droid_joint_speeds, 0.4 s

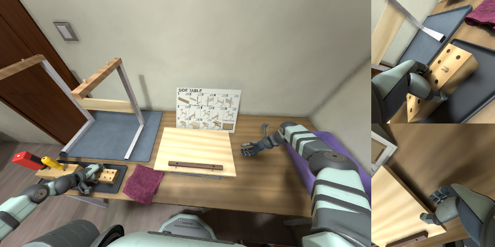R joints 83 41 68 44 61 -49 10, 545 -296 81, -2 95 -30, 0 -30 -95, 40, tips 13 13 104, 18 66 106, 4 65 105, -11 67 102. L joints 114 115 39 105 26 7 -108, 333 486 29, 2 0 -100, -100 2 -2, 54, tips 12 -5 106, 17 -72 108, 3 -71 105, -11 -72 102. Torso joints 727. Base. Head 6 48. Camera 140 -5 719, 66 7 -75, 10 -100 -1

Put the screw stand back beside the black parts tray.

[0.00, 0.00, 0.00, 0.01, 0.00, 0.00, 0.00, 0.51, 0.000, 0.000, 0.000, 0.000, 0.000, 0.000, 0.000, 0.000, 0.000, 0.000, 0.000, 0.000, 0.00, 0.00, 0.01, 0.00, 0.00, 0.00, 0.00, 0.32, -0.009, 0.125, 0.035, 0.001, -0.057, 0.003, -0.001, -0.053, 0.015, 0.000, -0.014, 0.000, -0.001, 0.000, 0.000, 0.002, 0.00, 0.00]
